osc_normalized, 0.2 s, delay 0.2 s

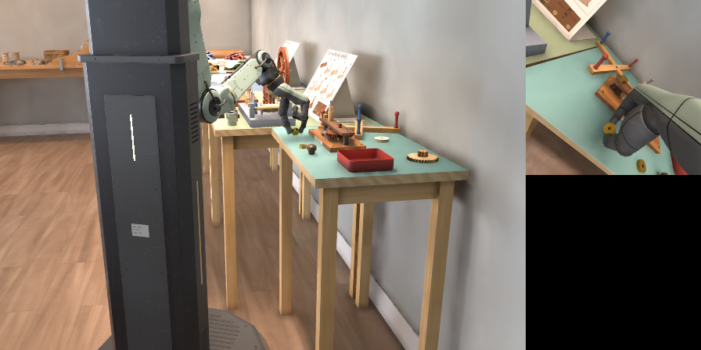R 534 -236 836, -14 -7 -99, 45 -90 0, 10, tips 20 35 148, 21 75 150, 9 54 76, -14 51 67. Base. Camera -1243 -601 1216, 92 25 -29, 26 -97 -1

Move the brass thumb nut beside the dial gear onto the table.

[-0.007, -0.005, -0.010, 0.092, -0.198, 0.001, 1.00, 0.000, 0.000, 0.000, 0.000, 0.000, 0.000, 0.000, 0.000, 0.000, 0.000, 0.000, 0.000, 0.000, 0.000, 0.000]
